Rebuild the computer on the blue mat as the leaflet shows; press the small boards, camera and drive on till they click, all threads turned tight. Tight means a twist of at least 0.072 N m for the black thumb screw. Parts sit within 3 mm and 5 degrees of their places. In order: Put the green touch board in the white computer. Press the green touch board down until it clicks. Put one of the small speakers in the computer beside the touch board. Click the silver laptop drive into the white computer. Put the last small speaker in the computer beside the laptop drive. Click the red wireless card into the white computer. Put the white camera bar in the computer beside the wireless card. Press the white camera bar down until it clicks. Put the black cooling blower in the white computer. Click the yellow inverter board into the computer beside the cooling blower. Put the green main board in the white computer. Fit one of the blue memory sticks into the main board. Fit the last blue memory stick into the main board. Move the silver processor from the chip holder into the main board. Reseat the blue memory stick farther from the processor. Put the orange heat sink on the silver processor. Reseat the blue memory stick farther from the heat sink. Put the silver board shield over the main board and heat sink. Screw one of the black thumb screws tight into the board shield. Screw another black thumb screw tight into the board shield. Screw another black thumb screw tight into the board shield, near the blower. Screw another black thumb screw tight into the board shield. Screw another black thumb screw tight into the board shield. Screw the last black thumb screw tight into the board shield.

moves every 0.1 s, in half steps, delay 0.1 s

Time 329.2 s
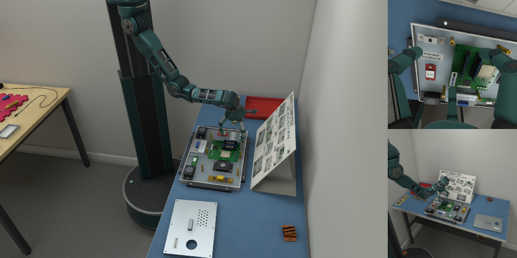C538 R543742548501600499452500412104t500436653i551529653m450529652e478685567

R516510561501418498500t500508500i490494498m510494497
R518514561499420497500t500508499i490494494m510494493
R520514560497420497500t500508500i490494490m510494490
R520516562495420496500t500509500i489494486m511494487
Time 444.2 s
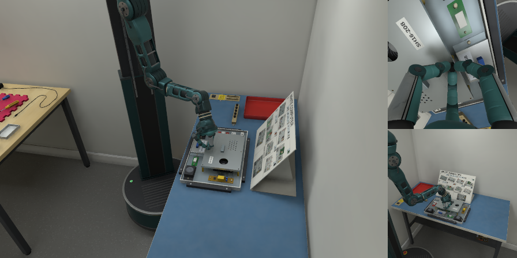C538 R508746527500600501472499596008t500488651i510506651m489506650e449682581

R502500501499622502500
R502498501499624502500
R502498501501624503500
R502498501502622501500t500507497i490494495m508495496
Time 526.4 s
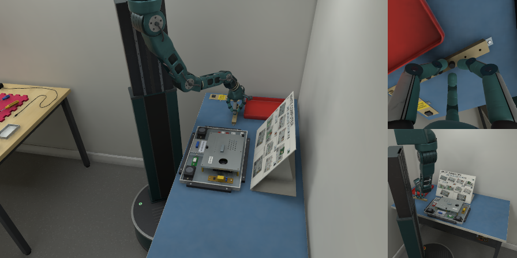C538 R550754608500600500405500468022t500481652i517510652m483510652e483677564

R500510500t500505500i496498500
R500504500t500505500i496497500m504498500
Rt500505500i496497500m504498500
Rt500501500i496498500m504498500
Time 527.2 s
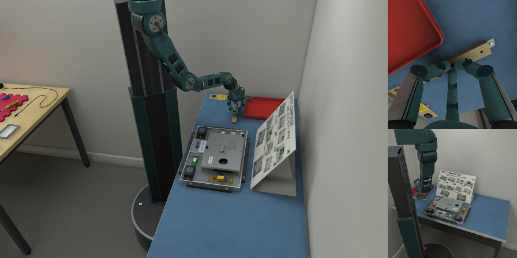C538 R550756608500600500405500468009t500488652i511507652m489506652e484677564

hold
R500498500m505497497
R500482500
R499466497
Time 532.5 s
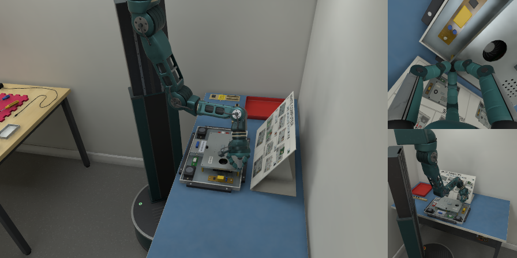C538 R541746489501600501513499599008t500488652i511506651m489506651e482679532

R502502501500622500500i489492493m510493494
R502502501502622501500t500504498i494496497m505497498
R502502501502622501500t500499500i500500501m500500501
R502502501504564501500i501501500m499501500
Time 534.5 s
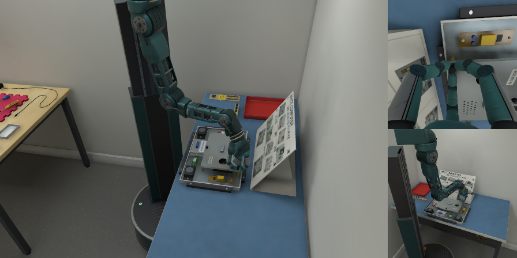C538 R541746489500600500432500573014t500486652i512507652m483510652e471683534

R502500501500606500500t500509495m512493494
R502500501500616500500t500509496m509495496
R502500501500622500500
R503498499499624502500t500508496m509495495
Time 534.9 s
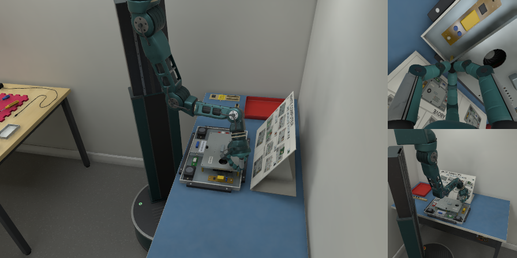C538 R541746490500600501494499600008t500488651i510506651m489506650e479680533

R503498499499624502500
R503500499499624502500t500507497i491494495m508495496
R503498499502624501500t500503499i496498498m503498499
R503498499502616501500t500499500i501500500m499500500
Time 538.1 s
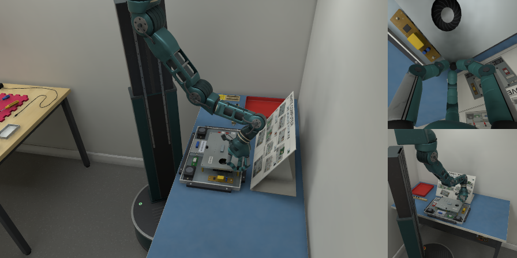C538 R541746489500600499598500520012t500486652i514508652m490506651e502667520

Rt500495500i502501499m496502500
hold
Rt500496500
R503500499500500500500
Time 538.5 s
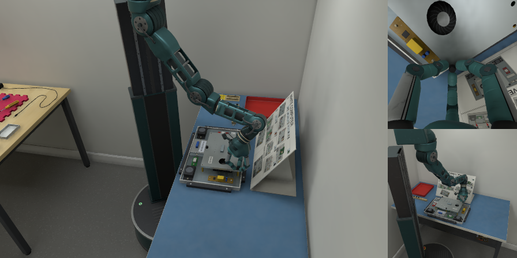C538 R541746490500600500599500517017t500483652i514508651m486508651e502667520

Rt500498500
hold
Rt500500501
Rt500501500
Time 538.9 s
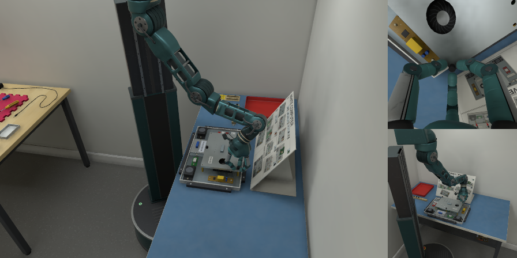C538 R541746489500600500599500517020t500480652i515509651m485509651e503667520

Ri501500501m499500501
R500502500500474500500
R500502500500428500500t500499500i501501501m499501501
R500502500500392500500t500499501
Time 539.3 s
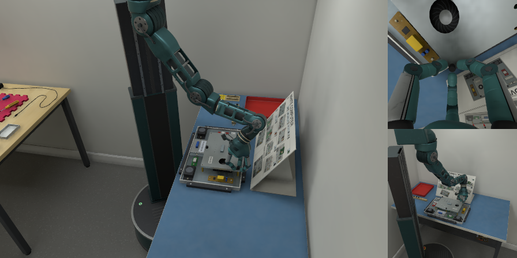C538 R541746489500600500596500529020t500481652i516509652m484509652e502667520

R497502501500380500500
R497500501498378499500i501501501
R497500501498378499500i502501501
R498502499498378499500
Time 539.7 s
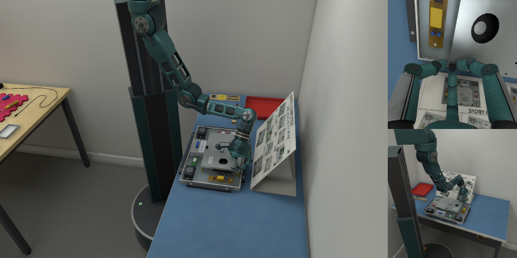C538 R541746490500600501543500590022t500480653i516509652m484509652e491676528

R498502499501378498500
R498502499501382498500
R498502499499388497500
R496502500499402497500t500504500i498499501
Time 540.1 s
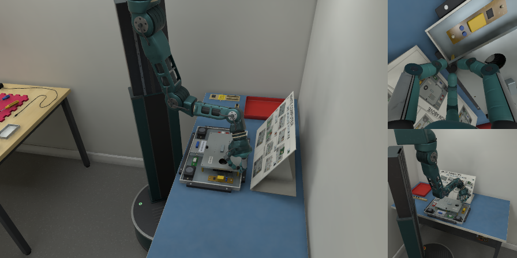C538 R541746490499600501461499592022t500480653i517510652m483510652e477681533

R498502499499434497500t500505500i496498500
R501502498499466497500t500505500
R502502501501494498500t500504500i496498500
R502502501501518498500t500502499i498499499m503498499
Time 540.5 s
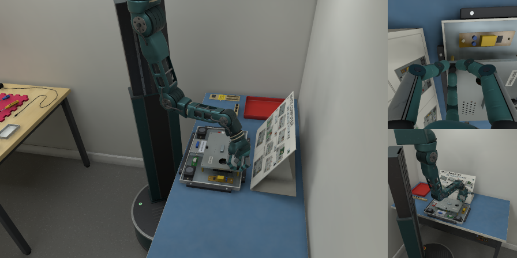C538 R541746489500600500428500569016t500485653i514508652m484509652e471683534

R500502500500554500500t500505497i493496497m508495497
R500502500502584501500t500509495i489493494m513493494
R502500501500606500500t500510495i488493493m512493493
R502500501500616500500m510494495
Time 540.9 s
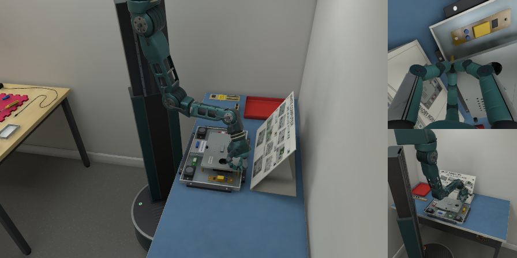C538 R541746489500600501462499593008t500488651i510506651m488507651e474682534

R504500501500622500500
R504500500500624500500i490494494
R504500500499624502500
R504500500499624502500t500507497i491494495m508495495
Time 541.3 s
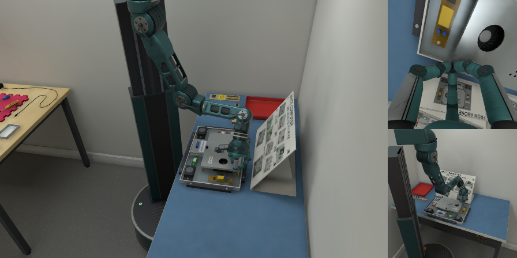C538 R541746490501600501545499590008t500489651i510506651m489507651e486678530

R504500500499624502500t500503499i496497498m504498498
R505498498500620500500t500500499i501500500m499500500
R502500501502556501500t500500499
R500502504504462501500t500501498i499500499m497502501
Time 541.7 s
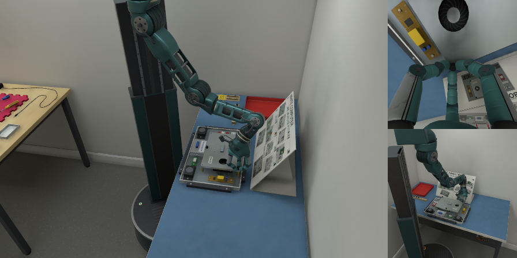C538 R541746489501600499596499528012t500485653i514508652m490506650e500669522

R498502506502400501500t500501498i500500499m496502500
R496500505499380502500t500499499i501501499m496502500
R497500501499378502500i502501500m498501500
R499500497500378500500t500499500
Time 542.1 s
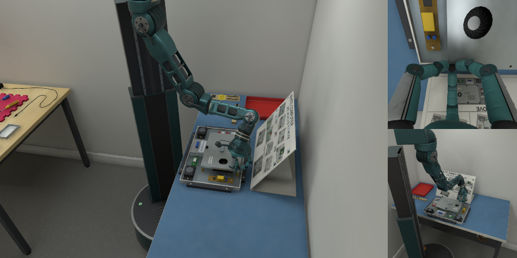C538 R541746490500600500558500582015t500484651i514508650m486508650e493674527

R499500497499376497500t500499500
R498500499499378497500t500497501i502501501m499501501
R499500502499384497500m498501501
R499500502499392497500i502501501m498501501
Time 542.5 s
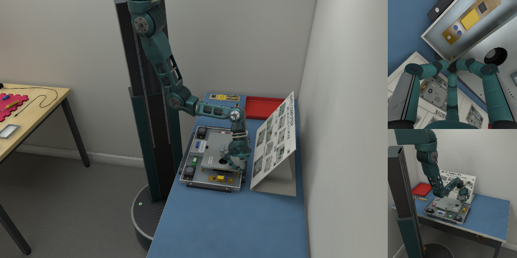C538 R541746489499600501476499597019t500482651i515509651m485509651e479681533

R500500500499408497500t500503501i499499502m501499502
R501500498499440497500i498499501m502499501
R499500497501472498500t500504501i497498501m503498501
R499502497500498500500t500504500i496498500m504498500
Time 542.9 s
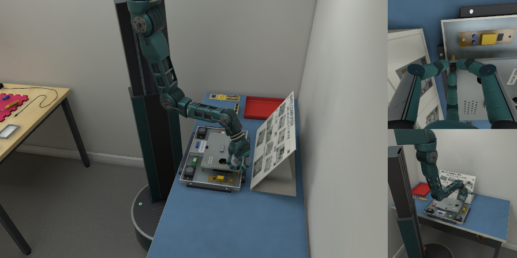C538 R541746490500600500429500570017t500484653i514508652m485508652e471682534

R500502500500526500500t500503498i496498498m504498498
R499502502500562500500t500507497i492495496m509495496
R502502501502590501500t500510495i487493493m513493493
R503502499500608500500t500511495i488493493m512493493
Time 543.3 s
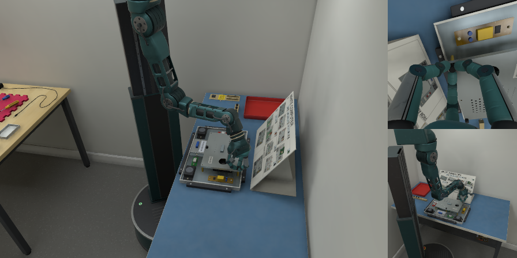C538 R541746490500600500450500586009t500487652i511506651m489506651e472682534

R503500499500618500500
R503500499499622502500
R503500499499622502500
R503500499499622502500
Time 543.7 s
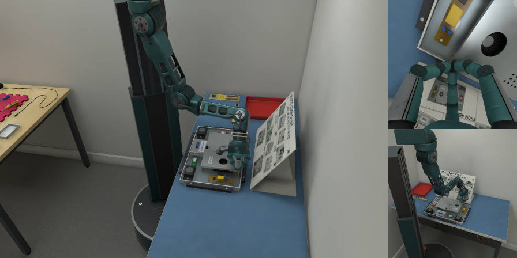C538 R541746490500600501529499596008t500488652i511506651m489506651e484679531

R503500499500624500500t500507496i491495495m509495495
R503500499502624501500t500503499i497498499m503498499
R503500499502612501500t500499500i501500500m499500500
R502500501503536503500m498501500
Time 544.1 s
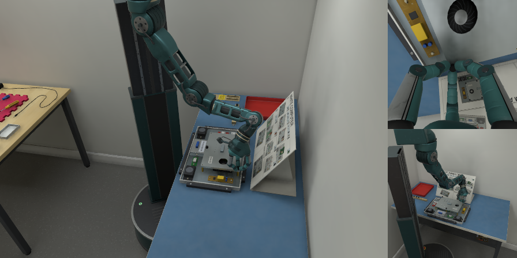C538 R541746489501600499591499541010t500486652i513507652m491505651e498671524

R500502506503446503500t500500499i499500499m497502500
R498502506502392501500t500499499i500500499m496502500
R496502505500378500500t500497499i502501499m496502500
R497500501500376500500t500497499i503502500
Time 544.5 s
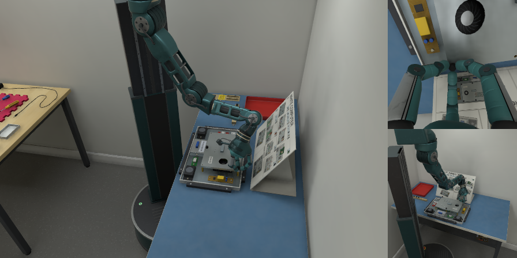C538 R542746489500600500571500570014t500485652i514508651m487507651e496672525

R498500499500376500500
R498500499500376500500t500498501i502501501m498501501
R498502499500378500500t500498501m498501501
R500500500499384497500i501501501m498501501
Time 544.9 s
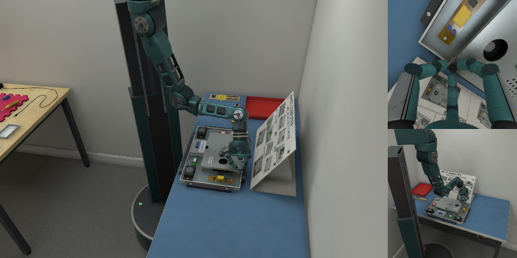C538 R541746489499600501493499600020t500481652i516509651m485509651e482680532

R497500501499392497500
R496500500499414497500t500504501i497498501m499501501
R499500497499446497500
R501502498501474498500t500505500i496498500
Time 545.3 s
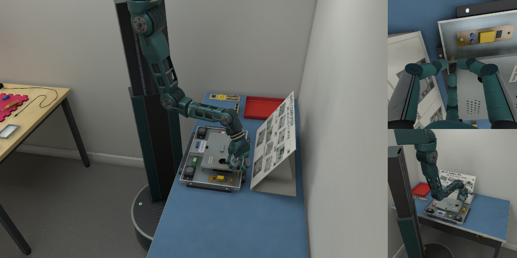C538 R541746489500600500432500573021t500482653i516509652m483510652e472682534

Rm501500500
Rt500504498i496497498m506497498
Rt500508496i491495495m510494495
Rt500511495i487493493m514492493
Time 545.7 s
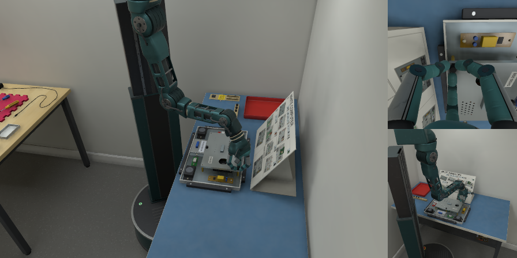C538 R541746489500600500427500568013t500487652i512507652m485509652e471683534

Rt500507497i490494495m508495496
Rt500504498i493496497m505497498
R501498503t500504498
Ri493496496
hold
Rt500506497i491495495m507496497
Rt500507496i490494494m508495495
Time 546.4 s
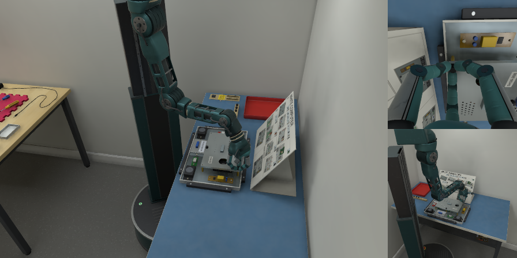C538 R541746489500600500427500568009t500489651i511506651m488507651e471683534

Rt500509495i488493492m511494494
R501500503500508500500t500510495i487492492
R501498503500520500500m511494493
R500498504500552500500i487492492
R500500504500582500500i487492492
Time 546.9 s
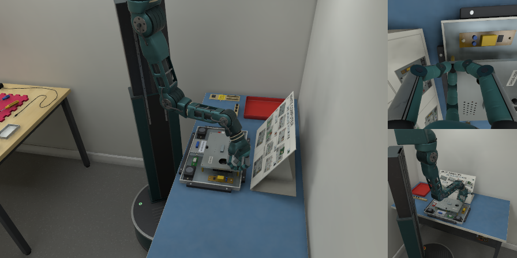C538 R541746489500600500431500573008t500489651i511506651m489507650e471683534

R500500504500604500500
R500498504500616500500
R503498503500622500500
R503500503499624502500
